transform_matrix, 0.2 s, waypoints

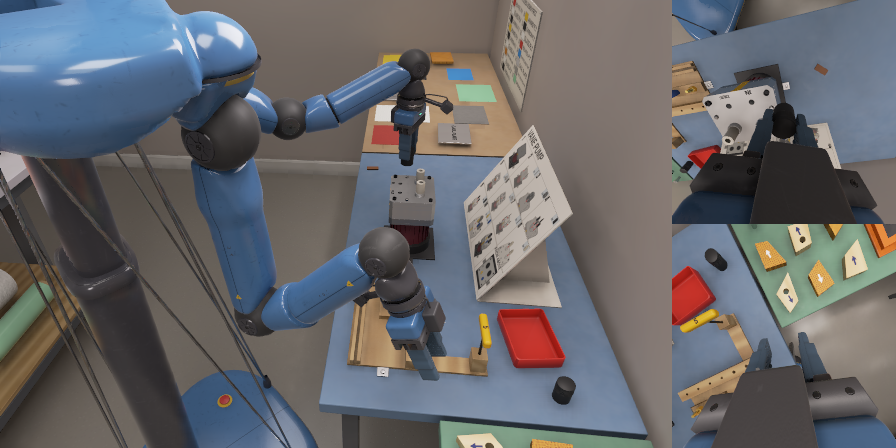R 242 -522 994, 19 -36 -91, -88 -47 0, 40. L 649 -58 1059, 0 0 -100, 92 39 0, 32. Base. Camera -190 -836 1650, 49 64 -59, 78 -62 -3
right matrix: 0.428 -0.883 0.192 0.242 -0.804 -0.470 -0.365 -0.522 0.412 0.002 -0.911 0.994; gripper: 0.040
left matrix: -0.389 0.921 -0.005 0.649 0.921 0.389 0.003 -0.058 0.004 -0.003 -1.000 1.059; gripper: 0.032
base: 0.000 0.000 0.000

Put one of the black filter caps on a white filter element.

right matrix: 0.428 -0.883 0.193 0.242 -0.804 -0.470 -0.364 -0.522 0.412 0.001 -0.911 0.994
left matrix: -0.634 0.773 -0.005 0.642 0.773 0.634 0.001 -0.097 0.005 -0.003 -1.000 1.077; gripper: 0.000
